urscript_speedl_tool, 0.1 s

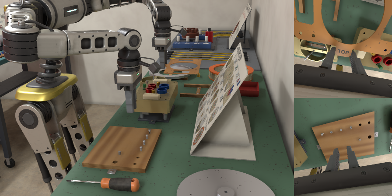R -61 387 938, 0 100 0, -23 0 -97, 21. L 57 368 1356, 0 100 0, -23 0 -97, 39. Base. Camera 529, -1 36 93, 100 4 0

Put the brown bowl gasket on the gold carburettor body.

speedl(in_tool([0.000, 0.000, 0.000, 0.00, 0.00, 0.00]), a=5) # right
rq_move(206) # right
speedl(in_tool([-0.116, 0.201, -0.060, 0.00, 0.00, 0.00]), a=5) # left
rq_move(178) # left
set_base([0.000, 0.000, 0.00])
